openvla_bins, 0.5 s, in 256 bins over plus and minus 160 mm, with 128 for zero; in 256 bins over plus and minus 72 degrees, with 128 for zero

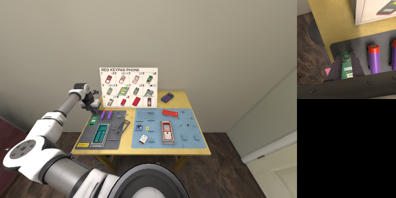R -386 104 728, 0 73 68, 100 0 0, 21. Base. Head 0 43. Camera 586, 0 -73 -68

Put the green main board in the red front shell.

128 127 127 128 128 128 25 128 128 128 128 128
